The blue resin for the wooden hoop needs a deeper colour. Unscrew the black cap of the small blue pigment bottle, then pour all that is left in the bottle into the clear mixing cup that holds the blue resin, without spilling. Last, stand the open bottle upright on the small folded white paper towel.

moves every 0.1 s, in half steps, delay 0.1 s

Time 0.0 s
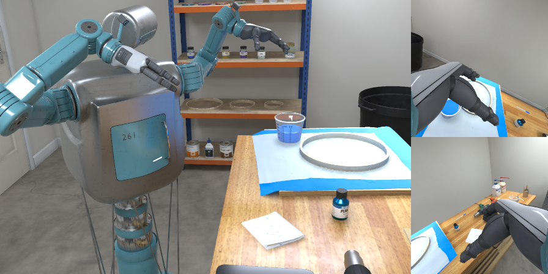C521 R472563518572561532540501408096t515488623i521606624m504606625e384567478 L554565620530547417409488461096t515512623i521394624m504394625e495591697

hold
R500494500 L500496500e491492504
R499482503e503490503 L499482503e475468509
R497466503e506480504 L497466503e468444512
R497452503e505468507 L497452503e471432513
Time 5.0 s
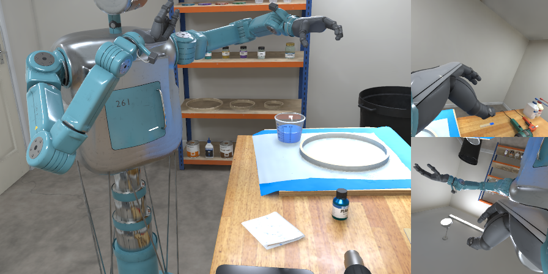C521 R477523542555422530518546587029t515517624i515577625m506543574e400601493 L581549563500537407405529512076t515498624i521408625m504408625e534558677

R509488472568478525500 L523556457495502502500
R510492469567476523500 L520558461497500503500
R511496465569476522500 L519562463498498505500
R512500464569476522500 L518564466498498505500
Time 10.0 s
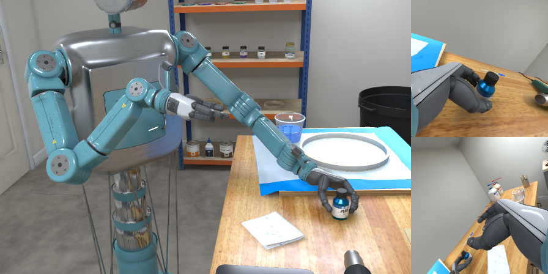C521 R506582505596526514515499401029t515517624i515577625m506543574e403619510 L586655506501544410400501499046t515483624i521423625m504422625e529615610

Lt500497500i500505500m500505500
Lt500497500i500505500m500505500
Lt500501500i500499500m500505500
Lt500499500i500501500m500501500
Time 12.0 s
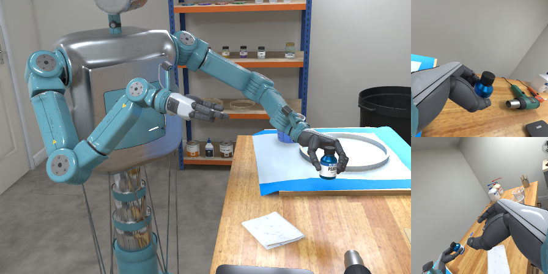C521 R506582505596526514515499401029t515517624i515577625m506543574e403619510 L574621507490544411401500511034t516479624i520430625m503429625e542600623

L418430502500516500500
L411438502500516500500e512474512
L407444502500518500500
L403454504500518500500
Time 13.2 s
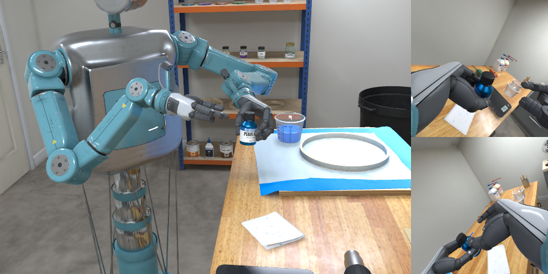C521 R506582505596526514515499401029t515517624i515577625m506543574e403619511 L523598508461544419410500543034t515479624i520430625m503429625e546593624

hold
hold
R509506500502498499500t500504500i500497500 L499498498504502498500
R518512501502494499500t500514498i501487498m500500498e499490487 L500498496507506497500
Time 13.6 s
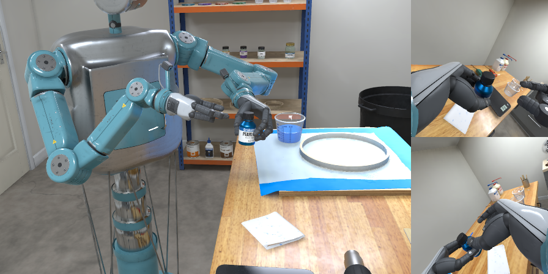C521 R506582505596526514515499401029t515517624i515577625m506543574e403619510 L523598508461544419410500543034t515479624i520430625m503429625e546593624

R529518500500492500500t500504500i500497500m500501500e498482477 L499498494512508497500
R538518501500490500500t501514498i502487498m500500498e506484484 L499498494516510497500
R544518505501490502500t500494501i500505501m500500501e516490497 L498498495514510496500t502461484
R544514507500492500500e523492503 L498498496510506498500
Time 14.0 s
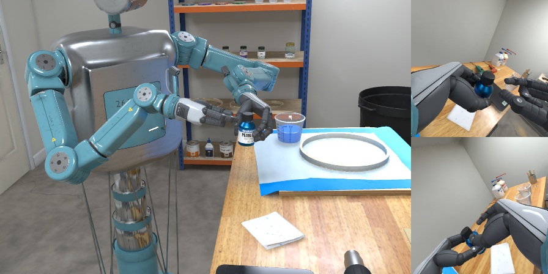C521 R513586505594526520521500402013t516527623i516567624m506543573e404617508 L522598507457552426413498549034t515479624i520430625m503429625e547589622

R541510508 L497500499506504499500
R536506506500498500500i499503500
R525502507
R515502504
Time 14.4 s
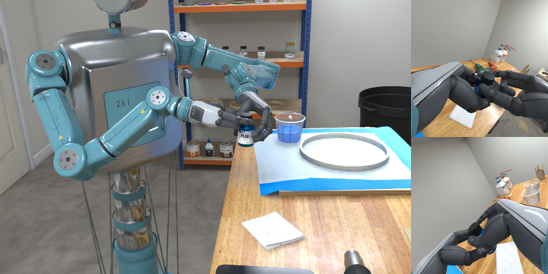C521 R521588507594526523524500403024t515520624i516574625m506543574e409615509 L522598507456555429414497551034t514479624i520430625m503429625e548587620

hold
R502500499
hold
hold
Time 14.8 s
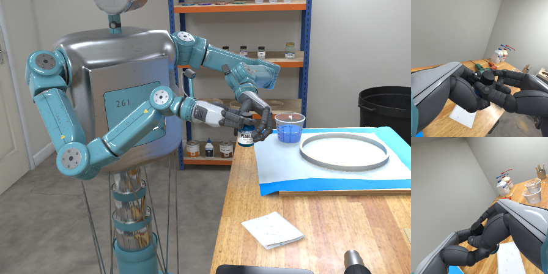C521 R523588507594526523524500403024t515519624i515574625m506543574e411615510 L522598507456555429414497551034t514479624i520430625m503429625e548587620

R503500501t500504500i500498500
R506502499t500506500i500496500
Ri500496500
R503500501t500505500i500496500
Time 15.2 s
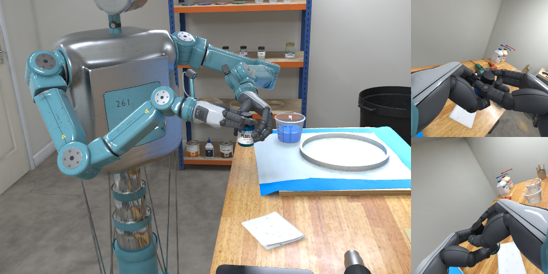C521 R523588507594526523524500403019t515523624i515572625m506543574e411615510 L522598507456555429414497551034t514479624i520430625m503429625e548587620

Rt500504500i500496500
Rt500504500i500496500
R503500501t500504500i500496500
Rt500504500i500495500
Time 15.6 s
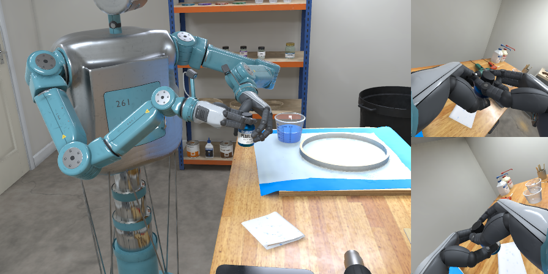C521 R524588507594526523524500403012t515528624i516568625m506543574e411615510 L522598507456555429414497551034t514479624i520430625m503429625e548587620

R504500500t500504500i500495500
R504500500t500504500i500495500
R505500502t500499500i500495500 Lt505461485m502515495
R505500502i500495500
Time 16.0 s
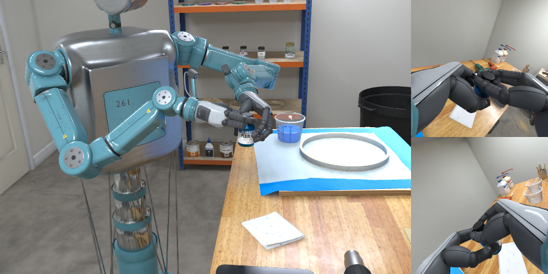C521 R524588507594526523524500403007t515531625i516562625m506543574e412615510 L522598507456555429414497551034t514478624i520430625m503429625e548587620

Ri501495500
R503500501i500496500
Rt502523492i503480491m500500499
Rt506543479i508463477m500500497
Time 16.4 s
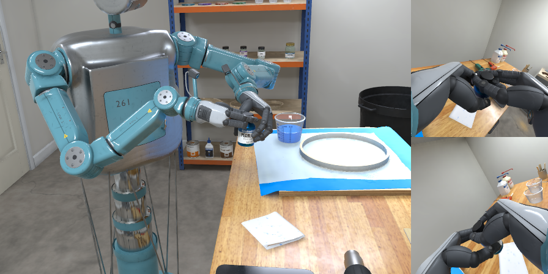C521 R525588508594526523524500403007t515529625i516558626m506543574e413615511 L522598507456555429414496551034t515478624i520430625m504429625e548587620

Rt509554464i512454462m500500497
Ri511458465m500500497
Rt507550465i510461468m500500498
Rt506548467i509463470m500501498
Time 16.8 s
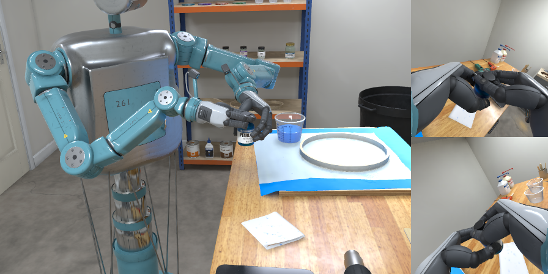C521 R525588508594526524525500403000t518536622i518550621m506546567e413615511 L522598507456555429414497551034t513478624i521431625m505428625e548587620

Rt505546468i509463471m500500499
R499498498 L502502499
Rt505545469i508465473m500498510
Rm500503514 Lt508461485
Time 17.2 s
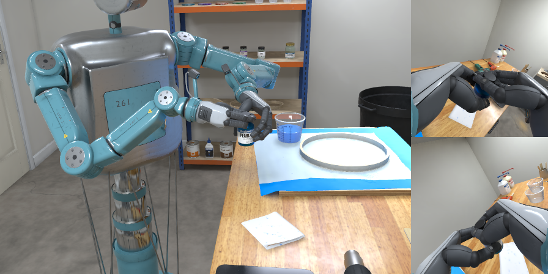C521 R525588508594526524525500403000t518538622i518550621m506549565e413615511 L522598507456555429414497551034t513478624i521430625m505428625e548587620

Rm500503515 L503502501500498500500
Ri508463472m499505516
Rt505543470m499505516
Rm499505516
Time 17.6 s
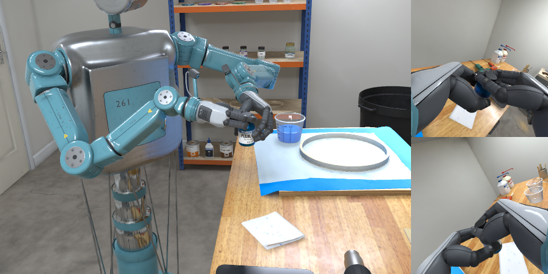C521 R525588508594526524524500403000t518540621i517555623m506548568e413614511 L522598507456555429414497551034t515478624i521430625m505428625e548587620

Rt504542471m499506516
hold
hold
hold
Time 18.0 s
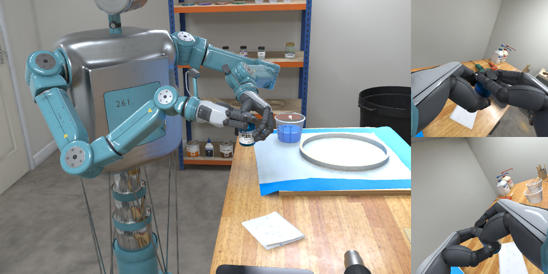C521 R525588508594526523524500403000t519540621i517556623m506551570e413614511 L522598507457555429414497550034t515478624i521430625m505428625e548587620

hold
L497500499
hold
R501500502501496497500 L499502498500504500500
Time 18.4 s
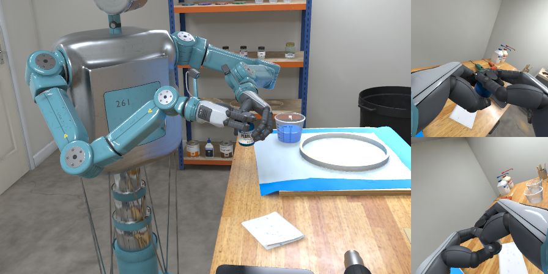C521 R525588508594526523524500403000t519540621i517554622m505556578e413614511 L522598507456555429414497551034t515479624i521430625m505429625e548587620

R501500502499490498500m501488501 L501502497501510502500
R500500500499480498500 L501502497502520504500
R501498502498470496500m501488501 L501500497502530504500
R500498504498464496500i507465474m501488500e467468451 L503502497503536503500
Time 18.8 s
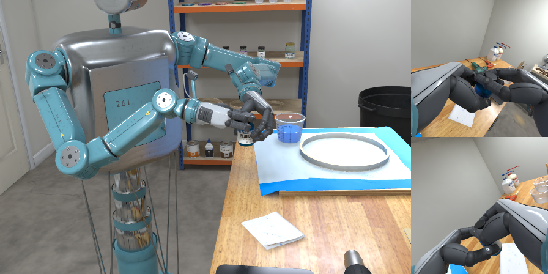C521 R525589508591526532534499406000t520537622i518550621m506552576e411613508 L522598507449556434420496559034t516479624i521431625m505429624e548586621

R498498505498462496500i507466475m500488500 L505500496503536503500t504459484i500523492m500513497
R498498505500460496500m500488499 L504500494502536505500
R499498507500460496500 L506500493502538505500m500509498
R498498505500470496500 L506498493502530504500e502484484
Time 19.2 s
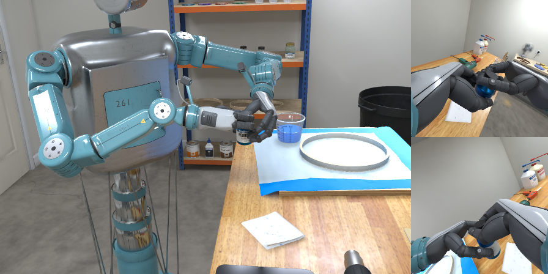C521 R525588509580525555557496418000t524535622i518546620m506548573e405605498 L521598508433555451438492578032t519480624i522435624m505432624e550580622

R496498502502484499500 L509498496t501459484i498517494m500510497e501490493
R495500504 L508496499498504501500e501496497
Lt502468487i498516494m500510497
L514496498t502470487i499518493m500510497
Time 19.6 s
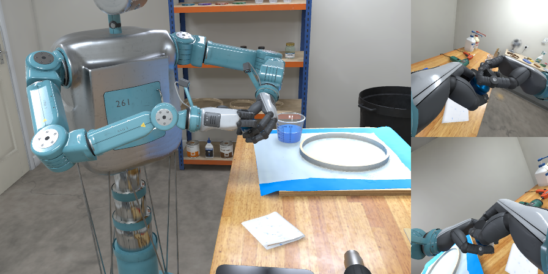C521 R525587509575523563565494424000t523535622i519546620m506548573e403598493 L520599507427555459446492584013t517467621i520440623m504438623e550578620

R495506502
Lm500507498
Rt498527489i502483490m500498504 Lt504470487m500505498
R496506500t501500500i500499500m500501501 Lm500504498
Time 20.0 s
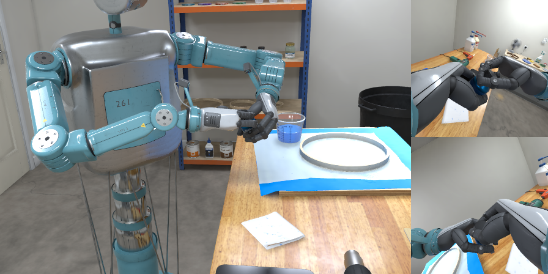C521 R525587509574523563565494425000t522535622i519546620m506548573e403598493 L521599507427555459446492584010t515467621i520442622m504442623e550578620

Rt500499500i500501500
R497506497t501499499
Rt501500499i500500499m500499501
Rt501500499i500500499
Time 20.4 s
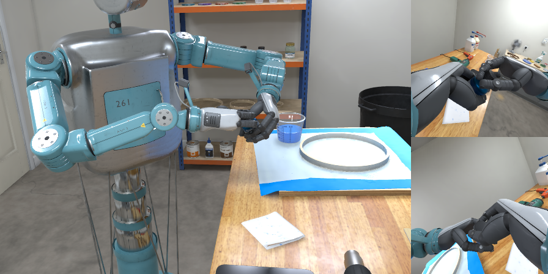C521 R525587509574523563566495425005t522530623i519549621m506551574e403598492 L521599507427555458446492584008t512465621i520441622m504442623e550578620

R496508495t498492501i498514502m500498500
R498508495t495484501i497527503m500497500
R498508495t493479501i496535502m501492500 Lt509473488i500518493
R496508495t495488501i495532500m501493500
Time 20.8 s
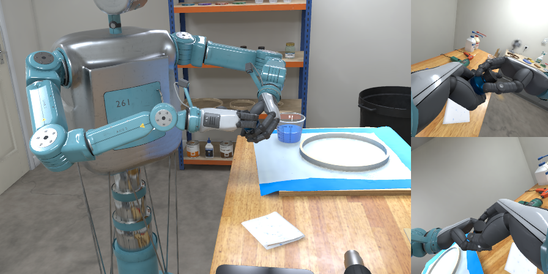C521 R524588508574523563566496425022t520521623i517567624m506549574e403597492 L522598507427554458446492584007t513463620i519440623m504442622e550579620

R496504495t497496501i497516500 Lt507475489i501520492
R496504495i500499501m500499500
R496504495i501491501
R496504495
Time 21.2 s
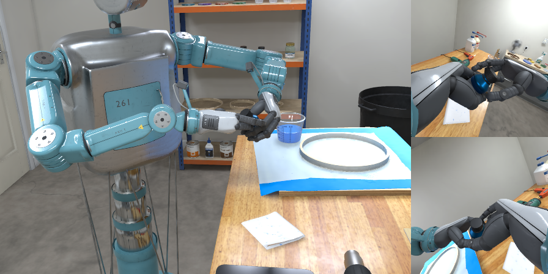C521 R524589507574524563565496424037t515513625i514587625m506543574e402597492 L522598507427555458446492584006t516462620i523441623m504443622e550578620

R497504497i501493501
R497504497i501493501
R497504497
Ri500493500
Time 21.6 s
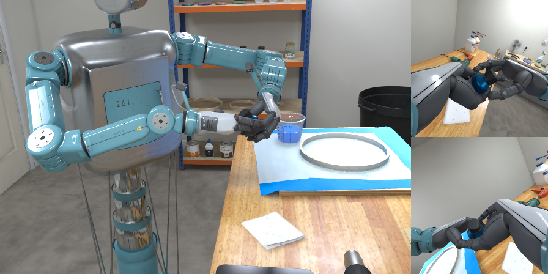C521 R523589506574524563565496424035t515513625i516583626m506543575e401597491 L522598507427555458446492584006t516462620i524441623m504443622e550578620

R499502503i499494499
Ri499494499
Ri499494499
R496496502
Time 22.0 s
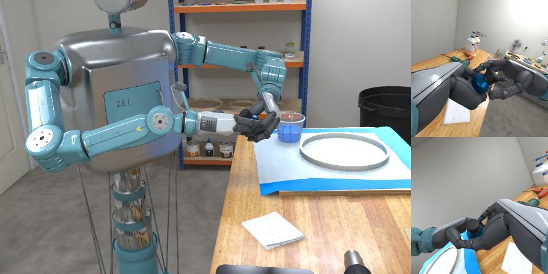C521 R523589506574524562565496424034t515514625i515581626m506543575e400597491 L522598507427554458446492584006t516462620i524441623m504443622e550578620

R489488500
R484474498497502503500
R478464495491506509500i500502500e489474485
R477458497485508515500i500504500
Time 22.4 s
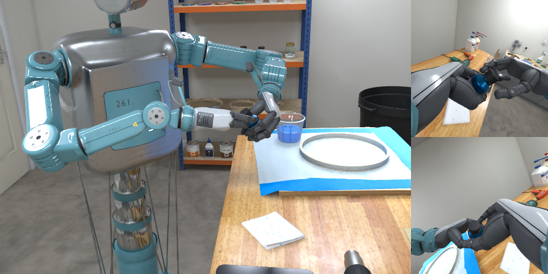C521 R520586506575526561564496424031t515514625i515576625m506543575e399597491 L522598507427554458446492584006t516462620i524441623m504443622e550578620

R479460498481510522500
R482462499476512526500
R485464500475512528500
R487468501478510525500
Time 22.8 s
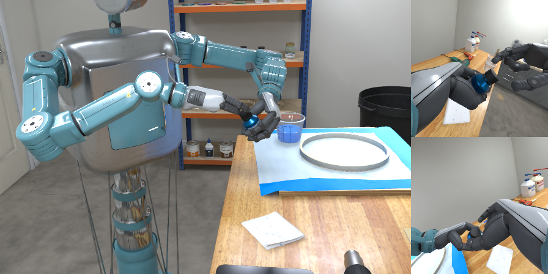C521 R516578505573547550559494419033t515514625i515580625m506543575e399587487 L522598507427555458446492584006t516462620i524441623m504443622e550578620

R492476501482508519500
R496486500488506512500 Li496520491m500504498
hold
Lt506476489
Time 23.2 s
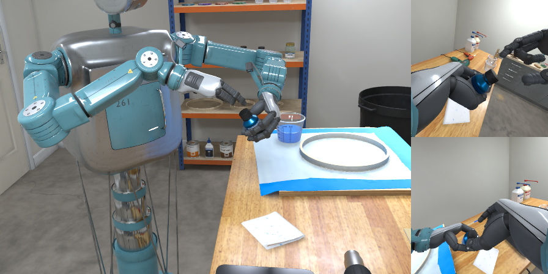C521 R514575505569560540555492417033t515514625i515580625m506543575e403578485 L522598507427555458446492584006t516462620i525442622m504443622e550578620

hold
hold
Rt500499500i500502501
Rt500494501i502508502m499501511
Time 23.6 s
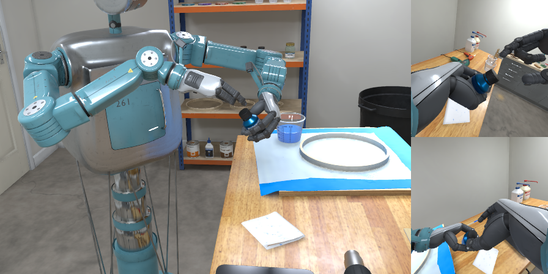C521 R514575505569560540555492417033t515514625i515580625m506543575e403578485 L522598507427555458446492584005t516462620i525442622m504443622e550578620

Rt500485501i505517501m499511532
Rt500478499i506521499m499540547
Rt500480497i507518497m501560538
Ri505510498m501548520
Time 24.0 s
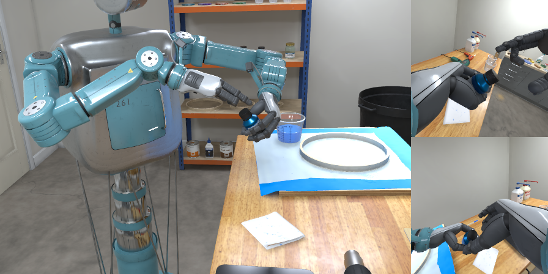C521 R514575505569560540555492417059t515500626i519596627m505553606e403578485 L522598507427555458446492584005t516462620i525442622m504443622e550578620

Rm501529503 Lt506476490i495520491
Rm501512500
hold
Rm500503500 Li502519493m500501500
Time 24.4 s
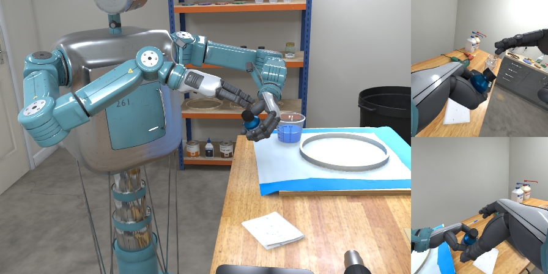C521 R514575505569560540555492417096t515488623i524606624m506605625e403578485 L522598507427555458446492584005t518463620i517441622m504445621e550578620

Li504518494m500501500
hold
Lt502477490i501521491m501503498
hold
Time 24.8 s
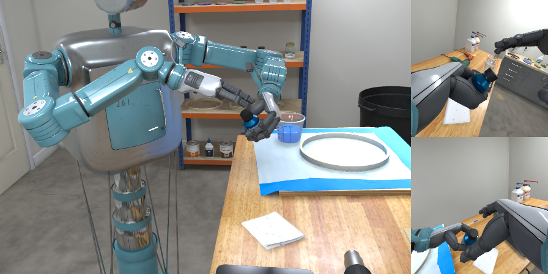C521 R514575505569560540555492417096t515488623i524606624m506606625e403578485 L522598507427555458446492584005t518462620i523440623m504444622e550578620

Li495521490m500505497
hold
hold
hold
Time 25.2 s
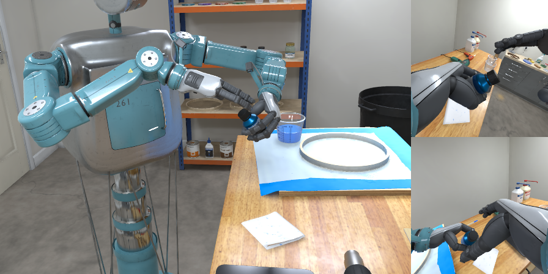C521 R514575505569560540555492417096t515488623i524606624m506606625e403578485 L522598507427555458446492584003t516462620i525442622m504445620e550578620

hold
hold
hold
hold
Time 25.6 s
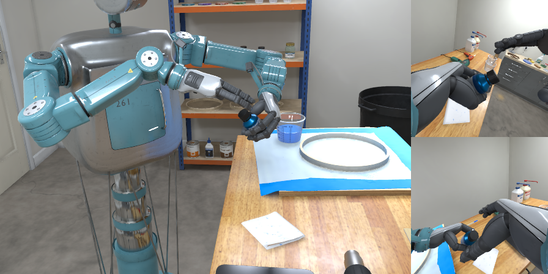C521 R514575505569560540555492417096t515488623i524606624m506606625e403578485 L522598507427555458446492584003t516462620i524442622m504446620e550578620

hold
Lt506478491i496520492m501504498
hold
hold
Li500519493
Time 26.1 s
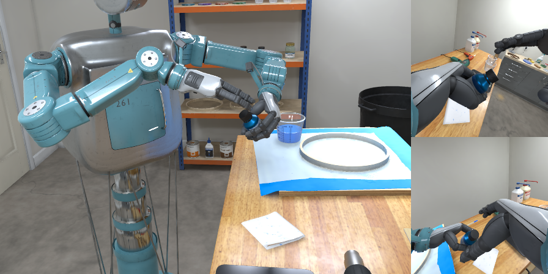C521 R514575505569560540555492417096t515488623i524606624m506606625e403578485 L522598507427555458446492584003t517462620i520441622m505447619e550578620

hold
hold
hold
Lt502478491i500521491
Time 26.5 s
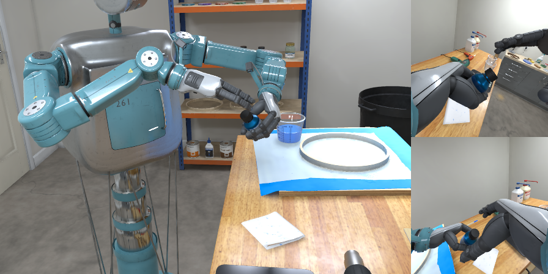C521 R514575505569560540555492417096t515488623i524606624m506606625e403578485 L522598507427555458446492584004t518462620i520440623m505448619e550578620

hold
hold
hold
hold
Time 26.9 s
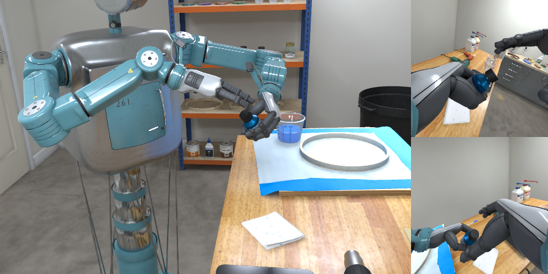C521 R514575505569560540555492417096t515488623i524606624m506606625e403578485 L522598507427555458446492584003t517462620i521441622m505447619e550578620

Lm500503498
hold
hold
hold
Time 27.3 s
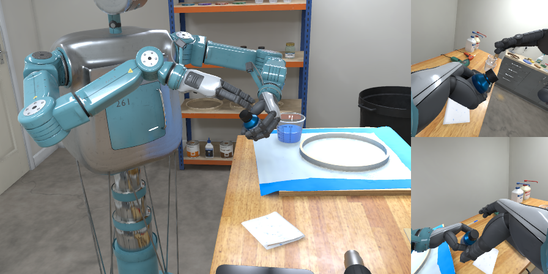C521 R514575505569560540555492417096t515488623i524606624m506606625e403578485 L522598507427555458446492584003t516462620i521441622m505447619e550578620

hold
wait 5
Lt504479492m500504498
hold
hold
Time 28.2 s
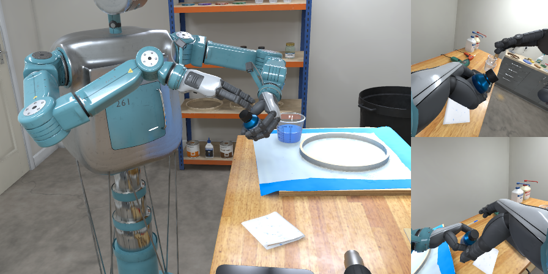C521 R514575505569560540555492417096t515488623i524606624m506606625e403578485 L522598507427555458446492584003t516463621i521441622m505448619e550578620

hold
hold
hold
hold
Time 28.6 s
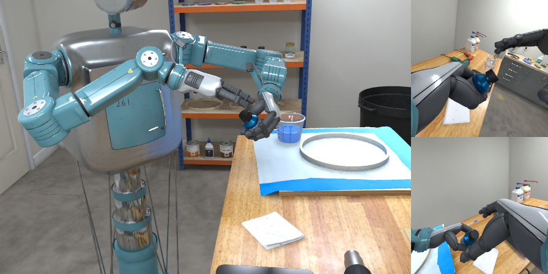C521 R514575505569560540555492417096t515488623i524606624m506606625e403578485 L522598507427555458446492584004t516463621i521442622m505448619e550578620

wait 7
Li498519492m500504497
hold
hold
Lt502478491i504517494
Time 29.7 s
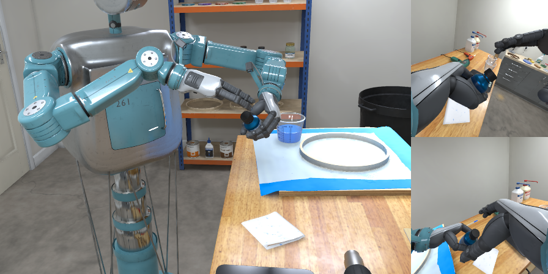C521 R514575505569560540555492417096t515488623i524606624m506606625e403578485 L522598507427555458446492584003t518463621i516442622m505450617e550578620

hold
hold
Li500519493
hold
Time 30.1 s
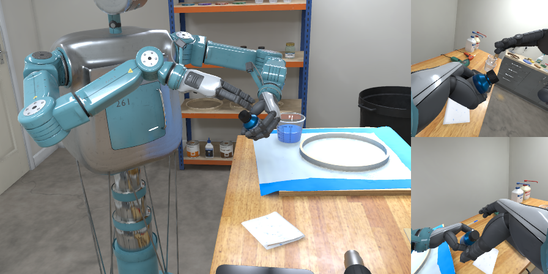C521 R514575505569560540555492417096t515488623i524606624m506606625e403578485 L522598507427555458446492584003t515463621i522441622m505449618e550578620

hold
Li497519492
hold
hold
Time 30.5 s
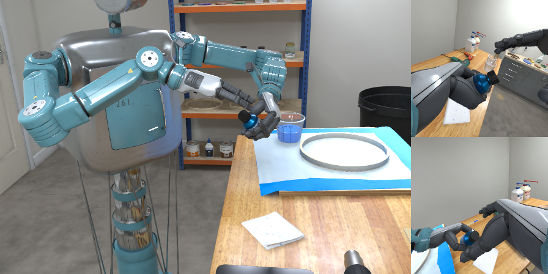C521 R514575505569560540555492417096t515488623i524606624m506606625e403578485 L522598507427555458446492584003t515463621i521441623m505449617e550578620

hold
hold
R500500500501502502500t500511502i500492501m500495500
R500502500501504506500t500517502i500486501m500489500
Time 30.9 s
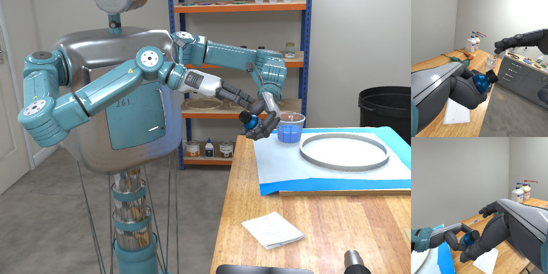C521 R514575505569560540555492417096t515488623i524606624m506606625e403578485 L522598507427555458446492584003t515463621i519441623m505450617e550578620

R502504499500508509500t500517502i500486501m500488500
R504506498500510511500t500513500i500488500m500488500
R504508498500510511500t500511500i500488500m500488500
R504508500499510513500t500511500i500489500m500488500
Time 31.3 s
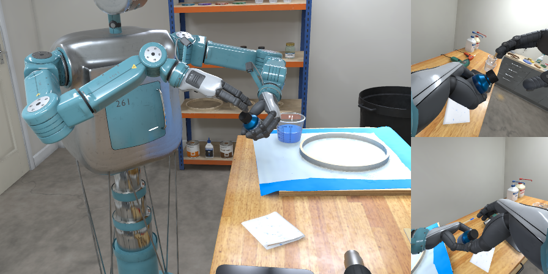C521 R514576504567565536551496414069t515507625i524589626m506592625e405576486 L522598507427555458446492584003t515463621i519441623m505450617e550578620

R504508500499510513500t500506500i500495500m500488500
R506506499500510511500t500504500i500495500m500495500
R506508499500510511500t500502500m500495500e518480505
R507510501501510513500t500503500
